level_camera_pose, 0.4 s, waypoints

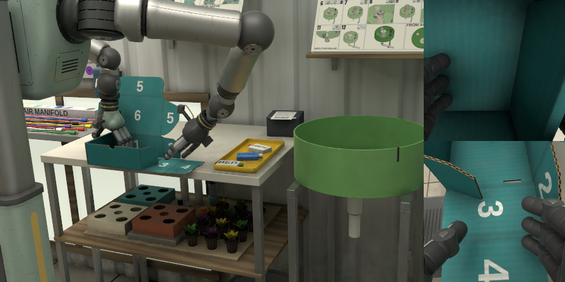R -144 503 1652, -66 68 33, 45 0 89, 55, tips 0 -37 145, 23 35 147, 0 36 147, -23 36 147. L -372 525 1780, -9 100 5, -89 -10 44, 89, tips 0 53 145, 23 -51 147, 0 -54 147, -23 -52 147. Base. Camera 1371, -2 28 96, 100 6 0
R464626663434568533545500589055t500500500i500500500m500500500r500500500 L407631695491600505411490544089t500500500i500500500m500500500r500500500 B500500500

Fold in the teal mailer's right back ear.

R471627670432565534545501589055 L407634695488599506411486544087t500501500i500489500m500501501r500496500
